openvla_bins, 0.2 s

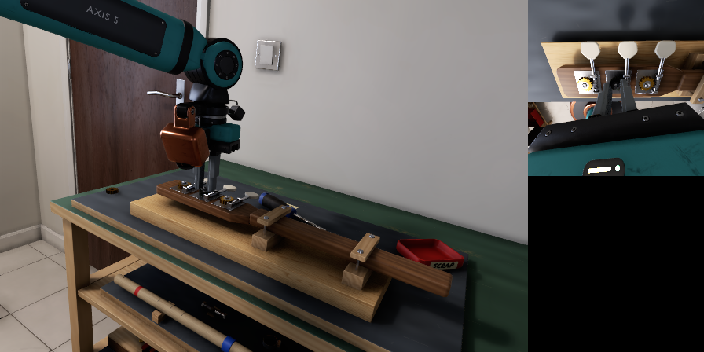R -114 14 669, -11 95 30, 94 19 -28, 16. Camera 335, 11 -95 -30

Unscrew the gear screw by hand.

128 127 128 128 131 129 1
